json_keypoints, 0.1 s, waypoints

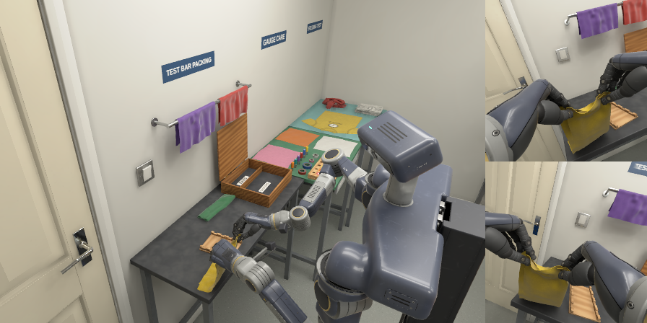R 506 -24 1004, 46 47 -75, 85 2 53, 0, tips 16 39 126, 23 53 126, 5 53 126, -13 47 121, -27 49 109. L 504 68 1004, 49 -44 -75, -84 -2 -54, 0, tips 14 -39 126, 21 -52 126, 4 -51 126, -12 -47 121, -28 -49 110. Base. Camera 6 772 1831, 45 -75 -48, -85 -52 1
{"right": {"points": [450.5, -80.1, 1094.3, 497.7, -24.4, 998.6, 514.6, -23.9, 1009.3], "thumb": [16.0, 39.2, 125.8], "index": [22.6, 52.5, 126.4], "middle": [4.7, 53.1, 126.3], "ring": [-12.8, 47.2, 121.1], "little": [-27.5, 49.2, 109.0]}, "left": {"points": [445.6, 121.1, 1094.8, 495.7, 67.8, 999.1, 512.6, 68.1, 1009.9], "thumb": [14.4, -39.1, 125.6], "index": [20.8, -52.0, 126.1], "middle": [4.1, -50.9, 125.9], "ring": [-12.1, -47.0, 121.1], "little": [-27.7, -48.9, 109.6]}, "base": [0.0, 0.0, 0.000]}

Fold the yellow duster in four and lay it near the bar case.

{"right": {"points": [450.5, -80.3, 1106.6, 497.6, -24.6, 1010.8, 514.7, -24.2, 1021.6], "thumb": [17.6, 64.5, 115.9], "index": [19.9, 37.5, 121.1], "middle": [4.9, 45.9, 122.8], "little": [-27.0, 49.4, 108.7]}, "left": {"points": [445.1, 120.7, 1107.1, 495.5, 67.3, 1011.6, 512.3, 67.7, 1022.3], "thumb": [17.6, -64.5, 115.6], "index": [19.7, -38.4, 120.9], "middle": [4.6, -44.1, 122.2], "ring": [-12.1, -46.9, 121.1], "little": [-27.7, -48.8, 109.6]}, "base": [-0.5, 0.0, 0.000]}
